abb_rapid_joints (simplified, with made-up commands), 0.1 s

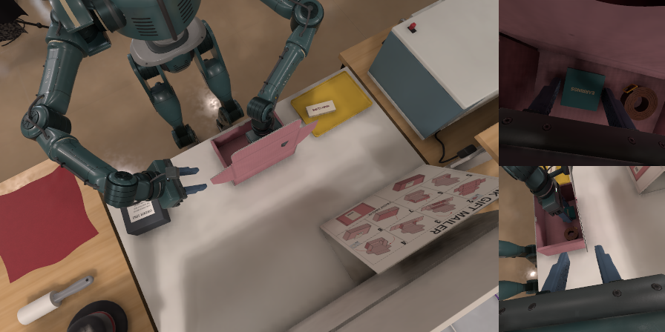R joints 86 37 -74 67 118 -78 -62, 585 -136 1084, 3 68 -73, 100 -2 3, 40. L joints 79 28 -96 87 67 -71 65, 544 107 881, 27 -1 -96, 1 -100 1, 64. Torso joints 422. Base. Camera 845 -88 1826, -29 11 -95, 48 87 -4
T_ROB_R: MoveAbsJ [85.6,37.0,-73.8,66.6,117.7,-78.2,-61.5], v10, fine, tool0;
T_ROB_R: g_MoveTo 40.5;
T_ROB_L: MoveAbsJ [79.2,27.9,-95.5,87.4,66.9,-71.5,65.1], v10, fine, tool0;
T_ROB_L: g_MoveTo 63.9;
Set_torso [421.6];
Set_base [0.0,0.0,0.0];

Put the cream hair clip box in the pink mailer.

T_ROB_L: MoveAbsJ [79.6,28.0,-95.3,87.7,67.3,-72.0,65.1], v20, fine, tool0;
